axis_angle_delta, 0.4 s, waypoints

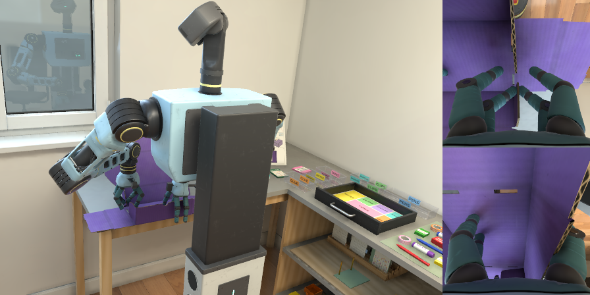R 335 -48 796, 2 14 -99, -100 4 -1, 112, tips 19 -66 131, 19 65 131, -19 66 131, -19 -66 131. L 410 117 828, 1 0 -100, 5 100 0, 40, tips 18 28 131, 19 -28 131, -19 -5 128, -19 9 129. Base. Camera -884 557 1542, 79 -52 -32, -52 -85 9

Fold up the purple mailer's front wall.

right position: 0.0 -0.1 -0.5; rotation: 0.19 0.98 -0.06 0.8; gripper: 11.1; thumb: 0.0 0.3 0.2; index: 0.0 0.0 0.1; middle: 0.0 0.0 0.0
left position: -1.3 -2.1 -2.6; rotation: -0.05 -1.00 0.00 6.1; gripper: 3.9; thumb: 0.0 0.0 0.0; index: 0.0 0.0 0.0; middle: 0.0 1.2 -0.6; ring: 0.0 -1.1 -0.5
base: 0.0 0.0 0.0
